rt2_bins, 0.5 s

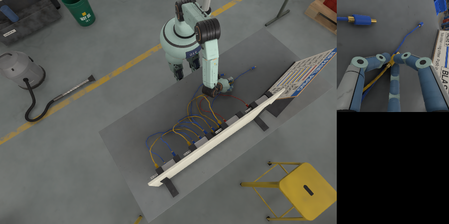R 447 38 870, -7 81 -58, 84 36 40, 11, tips 0 -13 146, 9 5 144, -12 12 146. Base. Camera 835 -601 2083, -35 14 -93, 55 83 -8

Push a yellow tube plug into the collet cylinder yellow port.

0 128 132 123 128 128 128 230 128 128 128 128 129 129 128 128 128 128 128 128
